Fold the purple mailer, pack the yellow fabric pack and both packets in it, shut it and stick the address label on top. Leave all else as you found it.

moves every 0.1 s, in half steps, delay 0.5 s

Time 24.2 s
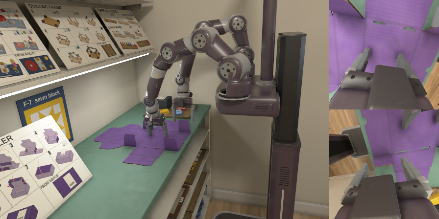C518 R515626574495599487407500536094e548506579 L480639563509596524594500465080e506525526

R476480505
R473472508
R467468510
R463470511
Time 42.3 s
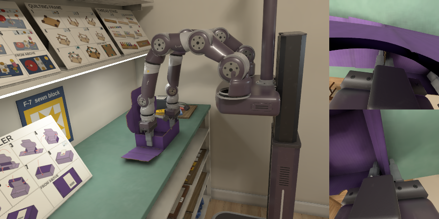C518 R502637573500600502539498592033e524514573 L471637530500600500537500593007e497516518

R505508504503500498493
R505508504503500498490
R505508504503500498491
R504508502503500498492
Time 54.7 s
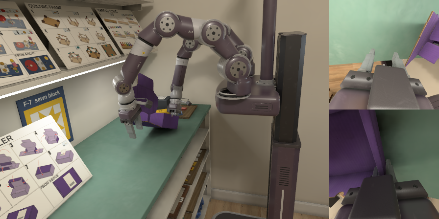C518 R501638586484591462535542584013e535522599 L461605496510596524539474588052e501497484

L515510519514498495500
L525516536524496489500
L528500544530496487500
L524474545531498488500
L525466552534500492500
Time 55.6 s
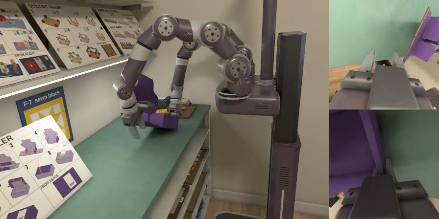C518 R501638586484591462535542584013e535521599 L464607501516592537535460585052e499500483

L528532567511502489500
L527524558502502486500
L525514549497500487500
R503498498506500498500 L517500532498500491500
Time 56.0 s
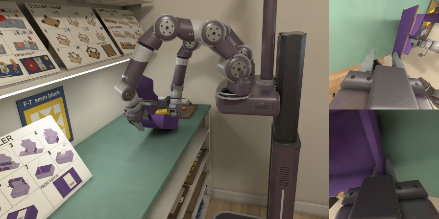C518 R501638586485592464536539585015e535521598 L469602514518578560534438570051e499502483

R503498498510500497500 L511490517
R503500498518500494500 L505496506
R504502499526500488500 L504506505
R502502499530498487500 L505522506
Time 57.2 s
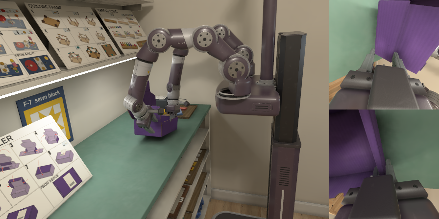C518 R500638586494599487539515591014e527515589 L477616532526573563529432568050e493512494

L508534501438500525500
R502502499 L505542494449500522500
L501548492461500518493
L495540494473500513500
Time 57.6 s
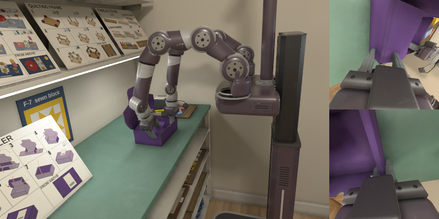C518 R501638585500600500540500592013e523515583 L479623537522583551532444577052e495512501

L497532492481500512492
L498524491486500508500
L500516493491500504493
L497508490
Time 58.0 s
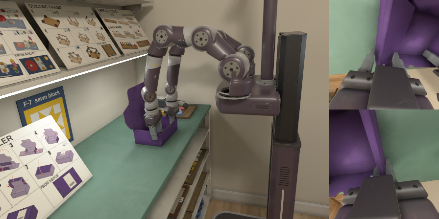C518 R501638585499600500539500592013e523515583 L480630537507599515538484591052e500508518

L497506490498500501490
L496506488500500500500
L497506490500500500490
L498508491498500501490
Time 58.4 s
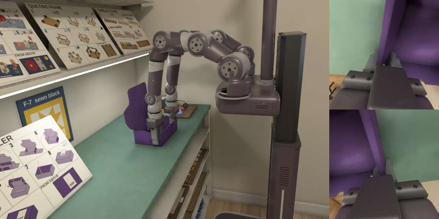C518 R501638585500600500539500592013e523515583 L479637536500600499539501592033e499514525

L500508493497500502490
L499508496
L500508497496500501491
L500508497496500501491
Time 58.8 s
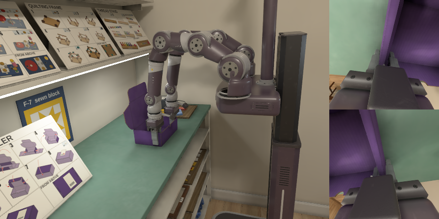C518 R501638585499600500540501592013e523515583 L479637535500600501539499592025e498514523

L502508499498500501492
L502508499498500501492
L503508500497500500493
L503508500497500500493
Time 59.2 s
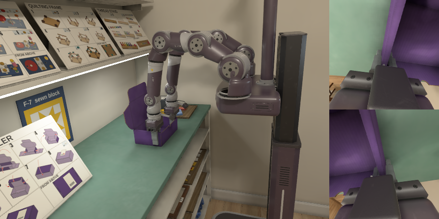C518 R501638585500600500540500592013e523515583 L479637534500600502538498592017e498514523

L503508500498500501493
L503508500500500500493
hold
hold
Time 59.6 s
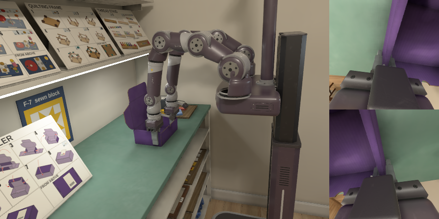C518 R501638585500600500540500592013e523515583 L479637534500600501538499592014e498513523

hold
R500502500500498500517
hold
hold
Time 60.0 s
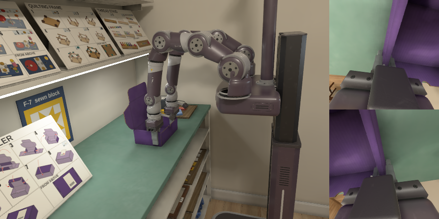C518 R501638585500600500540500592013e523515583 L479637534499600500538500592013e498513523

hold
R502490499
R502478499
R500452500
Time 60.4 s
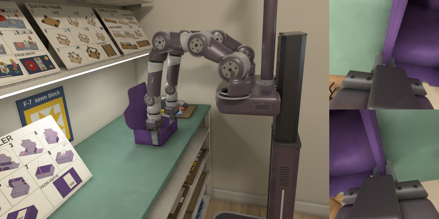C518 R501638585500600500539500592030e523515583 L479637534499600500538500592013e498513523

R500418500
R488400491
R468402474
R443424455491500502494
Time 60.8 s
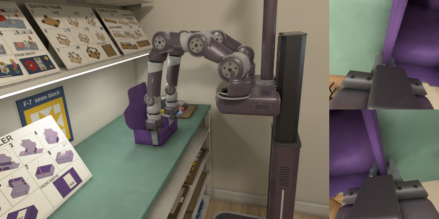C518 R501637585500600500539500592030e524513583 L479637534499600500538500592013e498513523

R423454438474500509500
R413478426458502517492
R413492423446502521500
R416498420441500525493
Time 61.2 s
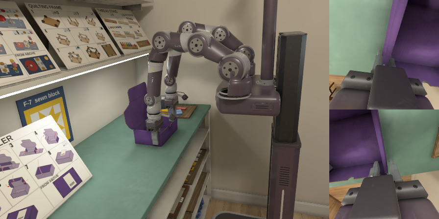C518 R499621584499600500539500592030e530499580 L479637534499600500538500592013e498514523

R424506417442500527500
R432510418445502527500
R442514421448502525500
R451514426456500521492
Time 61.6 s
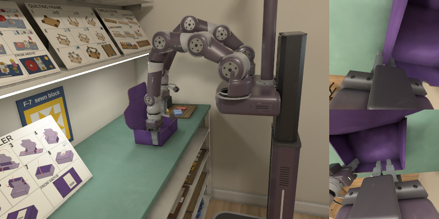C518 R483612570491598480539521590016e528501580 L479637534499600500538500592013e498513523

R457516434467500516500 L503508500500500500500
R471512452480502510500
R486506475489502506500
hold
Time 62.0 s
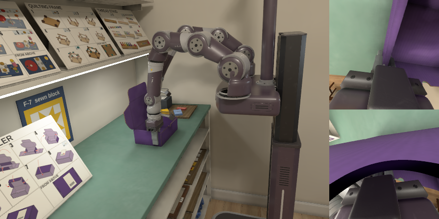C518 R469614555478583449533555576009e524511582 L479637534499600500538500592013e498513523

hold
hold
R503510500
R504520502
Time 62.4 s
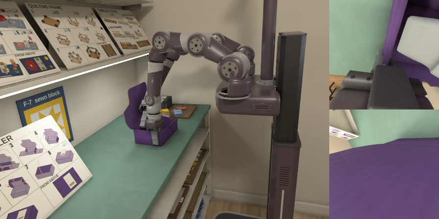C518 R461617542470567432526574561000e521524580 L479637534499600500539500592013e498513523

R504520502
R503514500
R503516500
R502520499
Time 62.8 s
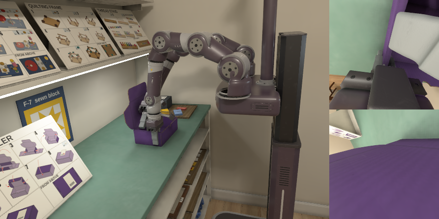C518 R460617541469565431526576560000e520526580 L479637534500600500539500592013e498513523

R502522499
R504524499
R506524498
hold
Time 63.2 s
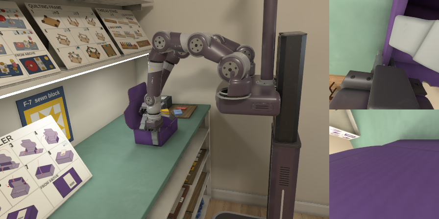C518 R460620542469564430525576559000e520528580 L479637534500600500539500592013e498514523

hold
hold
hold
L503506500500500500510
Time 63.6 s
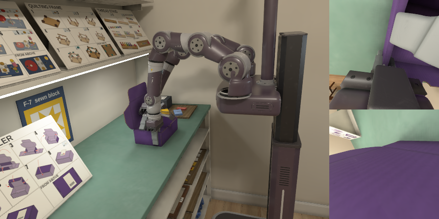C518 R460620542468563429525577558000e520529581 L479637534499600500539500592013e498514524

hold
hold
hold
hold
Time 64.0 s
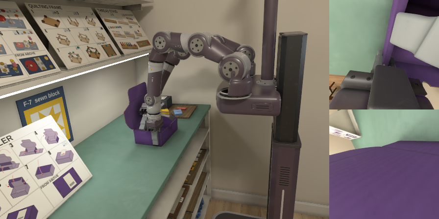C518 R460620542468563429525578558000e520529581 L479637534500600500539500592013e498514524

L501498502500500500492
hold
L500498500
hold
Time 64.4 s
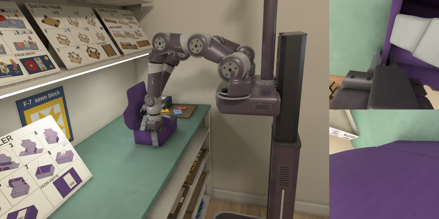C518 R460622542469564430526577559000e520530581 L479638534500600500538500592023e498515524

L500498500500500500497
hold
L500498500500502500492
hold
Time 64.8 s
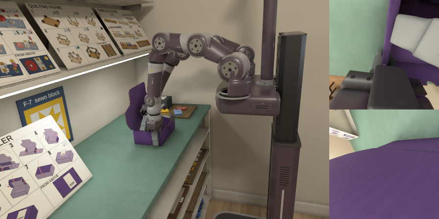C518 R460622542469564430526577559000e520530581 L479638534500600500538500592016e498514524

hold
hold
L500498500500500500500
hold
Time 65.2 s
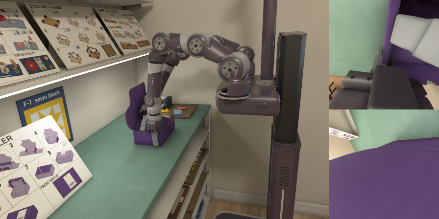C518 R460622542469564430526577559000e520530581 L479638534500600500538500593014e498514524

hold
hold
R503486500 L501498502500504500510
R509464511 L501498502501504502509
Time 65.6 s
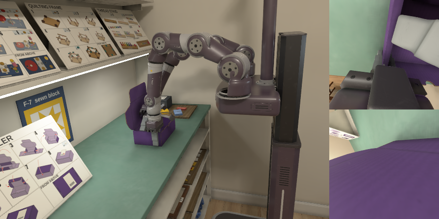C518 R460622542469564430526576559000e520530581 L479638534500600500537500593014e498514523

R521450544 L501498502502496506500
R541454577 L503496500503490513500
R564470590 L504496502503490510500
R578484586 L502498503502496506478
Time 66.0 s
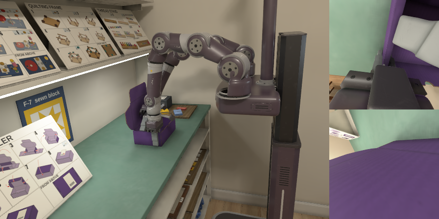C518 R460622542469565430526576559000e520529581 L478638534500600501536500593023e498514523

R588492582
R590492582502498499510 L500500500
R590492585507496500507 L500500500500500500500
R590494588514494499517
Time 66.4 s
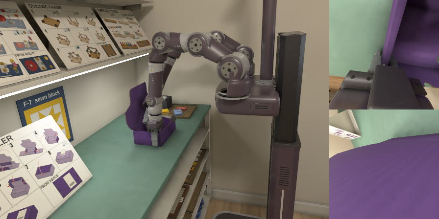C518 R466613553468565431526576560000e523521586 L478638534494600502533500594022e499514524

R585494591527488499500 L504500499
R580494595539484498519 L508500497
R565492604543480497500 L514500495
R549494614543480497512 L518500494500502500500
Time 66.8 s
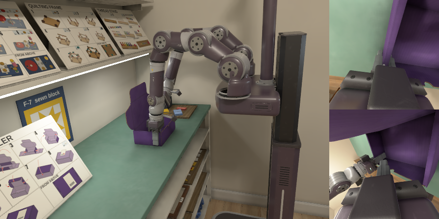C518 R486612573469566432525575561006e533511602 L478638534493600502532500595013e499513524

R523496619545480496500 L521500494
R500496621544478494511 L525500493500502500500
R476496617542478493500 L527500492500502500500
R459498612541480491511 L528500491500504500500
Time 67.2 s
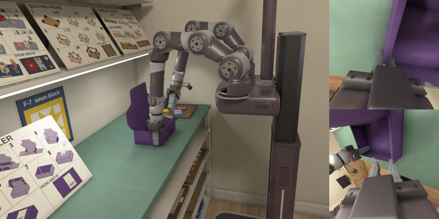C518 R502610593474581447518558579029e543501609 L480638534493600502532500595013e499513524

R447498606541480491500 L528500491
R443500599541480491510 L528500491
R442504595540480490500 L525500493500502500500
R444512591537480489506 L521500494
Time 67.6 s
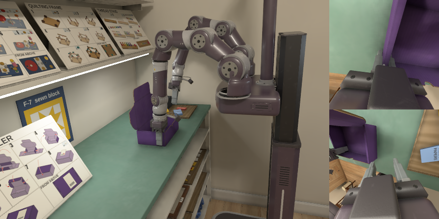C518 R504610615482592466508536593052e545498612 L484638533493600503533500594013e501513524

R451526580530484490500 L514500495500502500500
R459544569522488493500 L511500494
R475562547513494497500
R490570523
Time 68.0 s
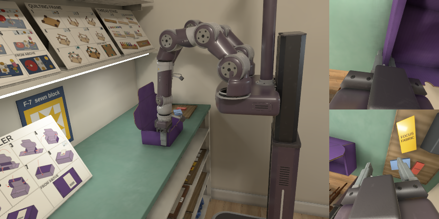C518 R491610638493599493493507600073e538506614 L490638532494600503535500594013e507512522

R498548507504500502500
R501518502 L502500499
hold
hold
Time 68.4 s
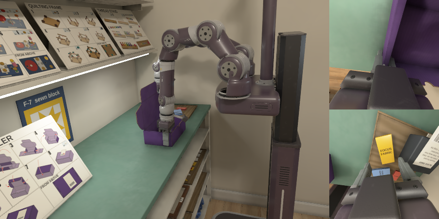C518 R483617651499600506484493599079e533518617 L492638531494600503536499593013e509512521

hold
hold
R500498497
R499498496
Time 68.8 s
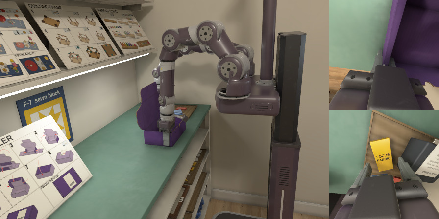C518 R482625653498600508484492598079e531527618 L492638531494600503536500593013e509512521

hold
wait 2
R499514498
R499530498
R496538498
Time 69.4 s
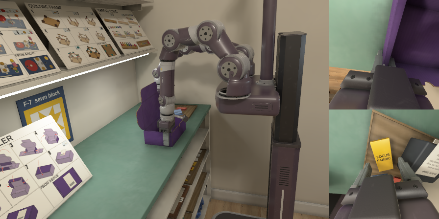C518 R482625653498600508484491598079e531527618 L492638531494600503536500593013e509512521

R496538498502498499500
R498532497
R499524498
hold
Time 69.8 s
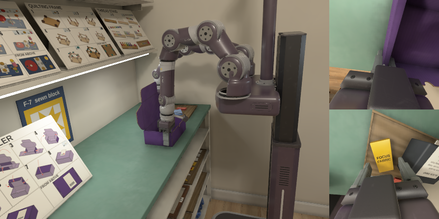C518 R482629653498600508484491598079e530530618 L492638531494600503536500593013e509512521

R502502499
hold
R503498498500500500466
hold
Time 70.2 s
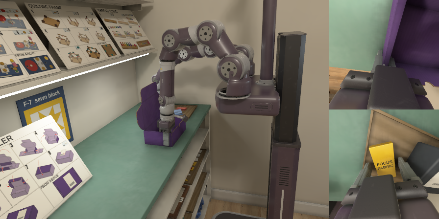C518 R481635653499600509483491598079e529536618 L492638531494600503536500593013e509512521

R500498497
hold
hold
R502498499
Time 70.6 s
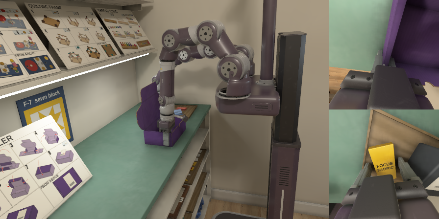C518 R481636653499600509483491598079e529538618 L492638531494600503536500593013e509512521

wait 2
R502482496
R502458496
R501420494
R504390489
R515380473500504500500
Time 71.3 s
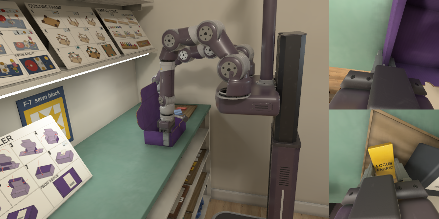C518 R481636653499600509483491598055e529538618 L492638531494600503536500593013e509512521

R528394454497508500500
R547432426496514498500
R564470403494520499500
R575492390494522499500
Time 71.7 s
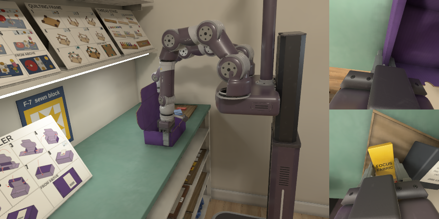C518 R481625653498600509483491598055e530525617 L492638531494600503536500593013e509512521

R576496386494522499500
R575496384494522499500
R572496384494522499500
R559496379494522499500e513464442
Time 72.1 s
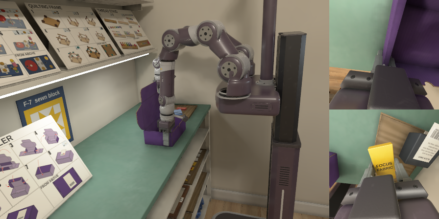C518 R486608644498600509489491599055e535508611 L492638531494600503536500593013e508512521

R538496375494522499500
R508496376494522499500
R482496378494522499500
R457498384494522499500
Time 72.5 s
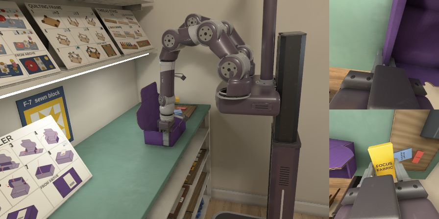C518 R501607621498600506505494600055e541494600 L492638531494600503536500593013e509512521

R443504393494520499500
R443524405494516499500
R446546420496510501500
R461572449
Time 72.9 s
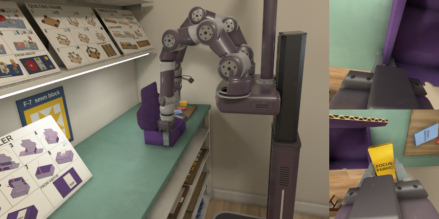C518 R508607593499600504522496597055e542489583 L492638531494600503536500593013e509512521

R475588474
R488594491
R494588499
R498566501
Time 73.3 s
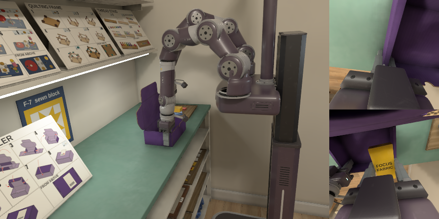C518 R497610572501600501535498594055e534496572 L492638531494600503536500593013e509512521

R500542500
R503524500
R503518500
R500510500
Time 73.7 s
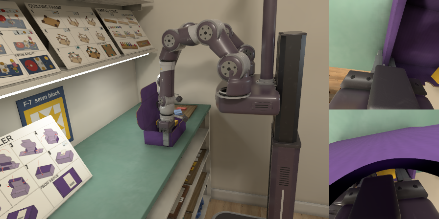C518 R492628567501600501535499594055e526512570 L492638531494600503536499593013e509512521

hold
hold
R503502500498500501512
hold
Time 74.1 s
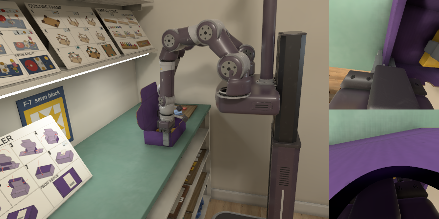C518 R492636567500600500535499594055e524518570 L492638531494600503536499593013e509512521

hold
hold
R500496500
R500486500
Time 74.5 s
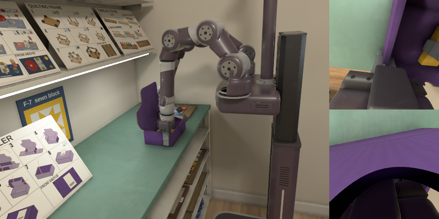C518 R492637567501600501535499594055e524518570 L492638531494600503535499594013e509512521

R503470500
R507440502
R512412503
R517398509
R523398520502498499500
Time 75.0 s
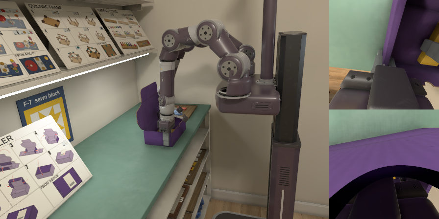C518 R492637567500600500535500594067e524518570 L492638531494600503536499593013e509512521

R536416543502488499500
R550440565500472497500
R557468585500448497500
R559490593500428497503
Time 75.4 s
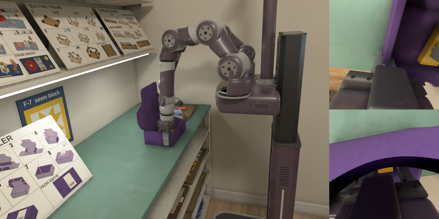C518 R493626568500600500535500594067e528508570 L492638531494600503536499593013e509512521

R553504598500418497500
R545506602502414499500
R535506604502416499500
R524504607502418499500
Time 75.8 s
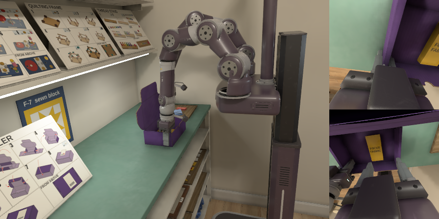C518 R501608578499600500522500598067e539491579 L492638531494600503536499593013e508512521

R514504607502418499500
R509502607502418499503
R500502606502420499500
R496502604502424499500
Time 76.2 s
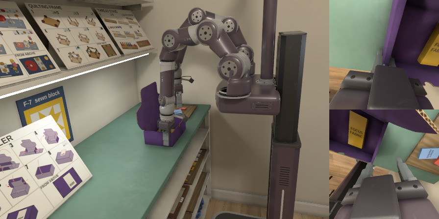C518 R511609599499600500464500593070e543490592 L492638531494600503536500593013e508512521

R495508599503426500500
R495516592501430502500
R496532576501442502500
R498550560503456500500
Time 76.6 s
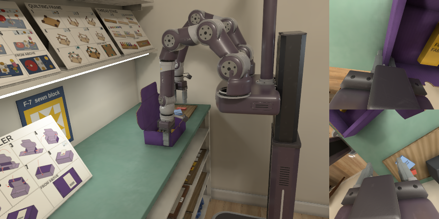C518 R513609621500600499418500557073e545493605 L492638531494600503536500593013e508512521

R498564534503476500500
R500568513
R501546502
hold
